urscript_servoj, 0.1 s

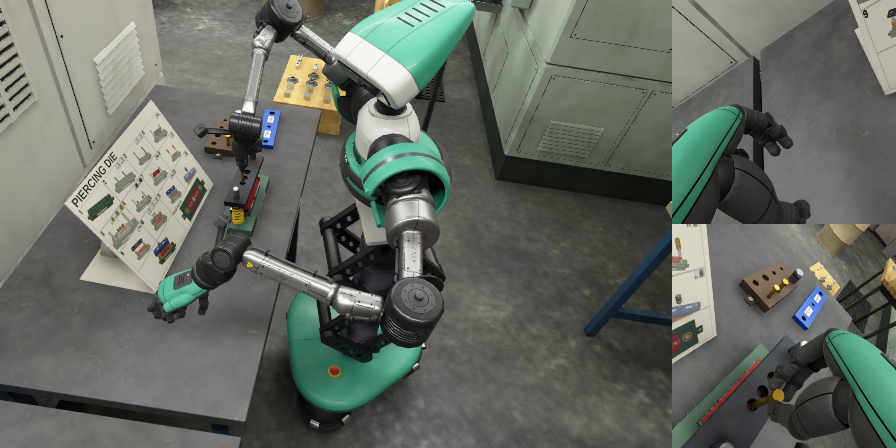R joints 132 13 -118 107 -65 102 -11, 380 -75 1036, -1 -1 -100, -1 -100 1, 5, tips 15 36 124, 24 57 125, 6 54 125, -10 43 56, -22 42 51. L joints 73 83 -64 113 69 -62 34, 503 356 1004, 0 0 -100, -100 0 0, 54, tips 15 -12 124, 24 -81 126, 6 -82 126, -10 -40 66, -21 -39 59. Torso joints 270. Base. Camera 368 946 1849, -18 -69 -70, -98 14 11
servoj([2.3080, 0.2287, -2.0579, 1.8671, -1.1316, 1.7856, -0.1990]) # right
rq_move(241) # right
set_thumb([0.015, 0.036, 0.124]) # right
set_index([0.024, 0.057, 0.125]) # right
set_middle([0.006, 0.054, 0.125]) # right
set_ring([-0.010, 0.043, 0.056]) # right
set_little([-0.022, 0.042, 0.051]) # right
servoj([1.2703, 1.4511, -1.1249, 1.9784, 1.2098, -1.0775, 0.5877]) # left
rq_move(111) # left
set_thumb([0.015, -0.012, 0.124]) # left
set_index([0.024, -0.081, 0.126]) # left
set_middle([0.006, -0.082, 0.126]) # left
set_ring([-0.010, -0.040, 0.066]) # left
set_little([-0.021, -0.039, 0.059]) # left
set_torso([0.270])
set_base([0.000, 0.000, 0.0000])

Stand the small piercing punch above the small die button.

servoj([2.3023, 0.2254, -2.0612, 1.8673, -1.1351, 1.7813, -0.1949]) # right
rq_move(255) # right
set_thumb([0.016, 0.044, 0.121]) # right
set_index([0.023, 0.050, 0.123]) # right
set_middle([0.006, 0.052, 0.124]) # right
set_ring([-0.011, 0.042, 0.056]) # right
rq_move(110) # left
set_thumb([0.015, -0.011, 0.125]) # left
